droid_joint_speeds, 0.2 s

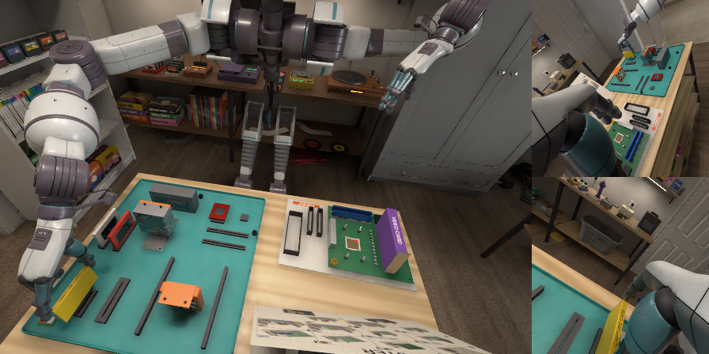R joints 102 49 -91 82 52 -46 49, 918 -322 103, 12 0 -99, 99 0 12, 75, tips 22 -8 153, 22 120 155, 9 55 80. L joints 121 119 -71 139 119 -74 -17, 331 429 385, 0 0 -100, -77 64 0, 119, tips 21 12 152, 34 -127 155, 9 -129 155. Torso joints 477. Base. Camera 1102 121 694, -74 -7 -67, -15 99 7

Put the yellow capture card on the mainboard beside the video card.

[0.11, 0.05, 0.08, 0.09, 0.12, -0.16, -0.11, 0.50, 0.000, 0.000, 0.000, 0.000, 0.000, 0.000, 0.000, 0.000, 0.000, 0.00, 0.00, 0.00, 0.00, 0.00, 0.00, 0.00, 0.00, 0.000, 0.000, 0.000, 0.000, 0.000, 0.000, 0.000, 0.000, 0.000, 0.000, 0.000, 0.000, 0.00]
